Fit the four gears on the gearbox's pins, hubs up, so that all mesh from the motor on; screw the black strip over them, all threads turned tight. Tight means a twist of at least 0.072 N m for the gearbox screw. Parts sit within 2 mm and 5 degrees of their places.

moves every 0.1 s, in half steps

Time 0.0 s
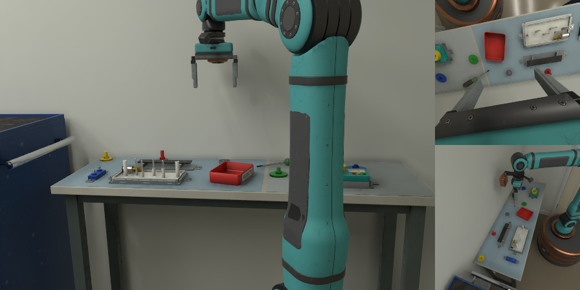C512 R498522566500600500401500510110

R502498498500500500460
R498500500500504500460
R492506505500510500460
R483514512500518500460
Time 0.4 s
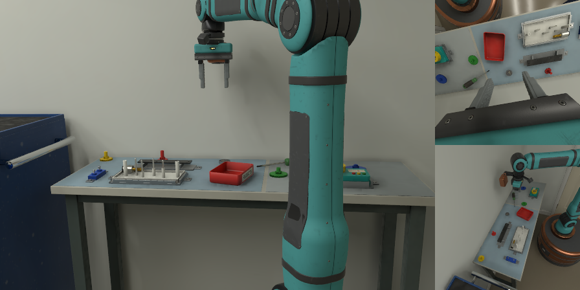C512 R497523566500600500401500513051

R474522519500528500470
R465530527500538500500
R459534534500546500500
R455538537500550500500
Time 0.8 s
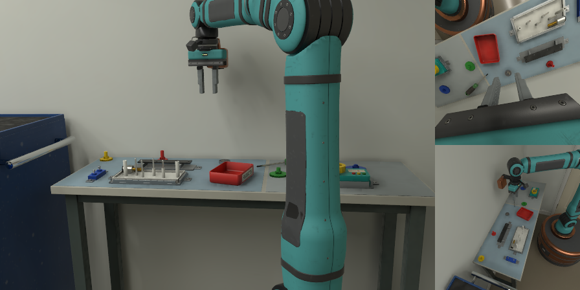C512 R492528571500600500406500533032

R455540537500552500500
R454540537501552502500
R454540537503552501500
R454540537503552501500
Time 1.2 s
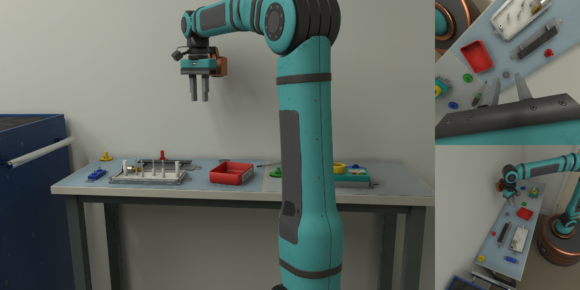C512 R484535577500600500419500558032

R453540538500552500500
R455540537500552500500
R454540539500552500500
R455540538500552500500
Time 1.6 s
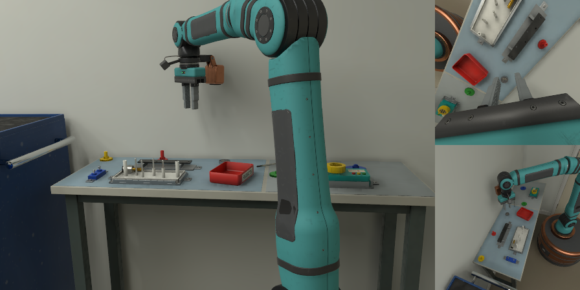C512 R477541584500600500439500579032

R456540537500552500500
R457538536502552501500
R457536535502552501500
R458534532502552501500
